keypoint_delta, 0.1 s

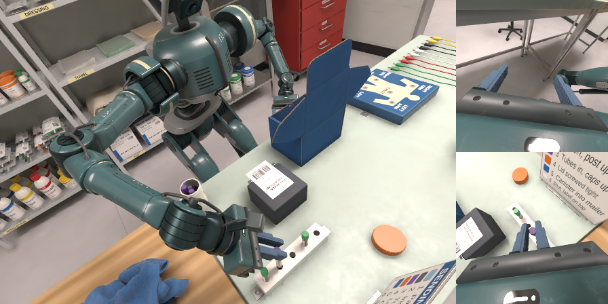R 1 482 199, 67 74 6, 10 0 -100, 15. L 118 707 852, -16 42 -90, -99 0 17, 94. Base. Camera 1414, -14 70 70, 98 20 0

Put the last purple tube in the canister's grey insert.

R486476508503496498503497507 L500500500 B500500500
